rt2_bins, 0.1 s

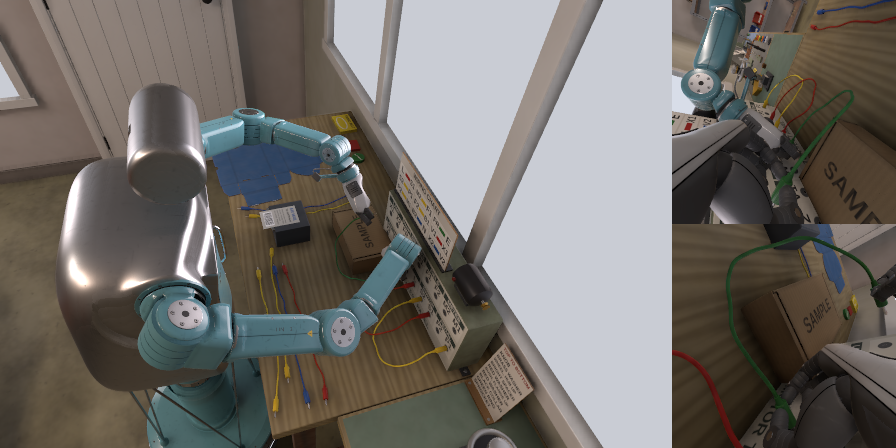R 623 1 817, 37 -14 -92, -5 98 -17, 2, tips 18 34 106, 19 57 107, 7 46 62. L 569 149 914, 44 1 -90, -2 100 0, 2, tips 17 -34 106, 18 -57 107, 7 -45 63. Base. Camera 209 -641 1800, 22 65 -73, 96 -29 3

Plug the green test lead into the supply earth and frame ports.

0 128 128 128 128 128 128 255 128 130 127 128 126 127 128 128 128 128 128 128 128 128 128 255 128 128 128 128 128 128 128 128 128 128 128 128
